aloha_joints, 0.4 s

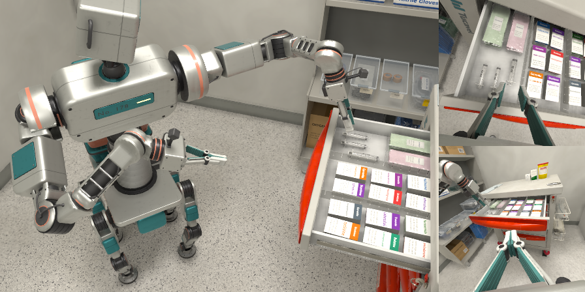R joints 84 9 -52 110 -144 73 -3, 567 177 1071, 32 88 -35, 94 -34 0, 0. L joints -14 92 54 98 -139 115 16, 548 681 999, 36 22 -91, 70 -70 11, 34. Torso joints 166. Camera 1398 -203 1993, -66 30 -69, 44 90 -3
[-0.242, 1.613, 0.935, 1.714, -2.422, 2.001, 0.272, 0.24, 1.462, 0.151, -0.899, 1.927, -2.507, 1.276, -0.061, 0.00, 0.166]

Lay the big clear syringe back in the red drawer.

[-0.238, 1.618, 0.936, 1.710, -2.424, 2.014, 0.266, 0.23, 1.463, 0.150, -0.900, 1.927, -2.507, 1.277, -0.060, 0.00, 0.166]
